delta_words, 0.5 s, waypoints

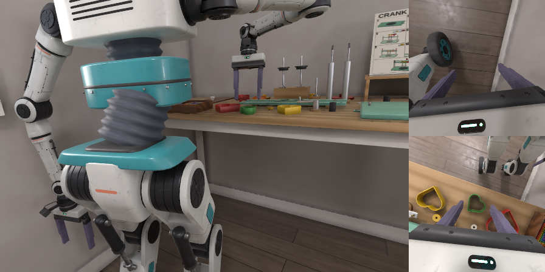R 170 99 942, -9 97 -21, -92 0 39, 81. L -567 628 786, 0 100 0, -95 0 31, 128. Base. Camera 988, -2 26 97, 100 7 0

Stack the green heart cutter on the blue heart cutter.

R left 1 down 39 away 1 tipaway 0 L right 0 B500500500
